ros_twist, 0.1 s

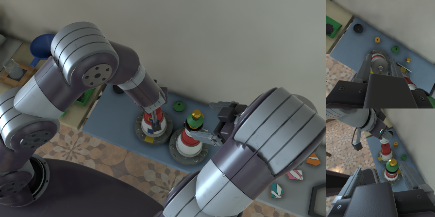R 387 -164 364, 13 72 -69, 98 -18 0, 92. L 459 30 258, 48 21 -85, 39 -92 -1, 42. Base. Camera 34 -185 1098, 42 17 -89, 39 -92 0

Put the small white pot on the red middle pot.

right_twist: {linear: {x: 0.000, y: 0.000, z: 0.000}, angular: {x: 0.00, y: 0.00, z: 0.00}}
right_gripper: {position: 0.092}
left_twist: {linear: {x: 0.000, y: 0.000, z: -0.129}, angular: {x: 0.00, y: 0.00, z: 0.00}}
left_gripper: {position: 0.028}
cmd_vel: {linear: {x: 0.000, y: 0.000}, angular: {z: 0.00}}
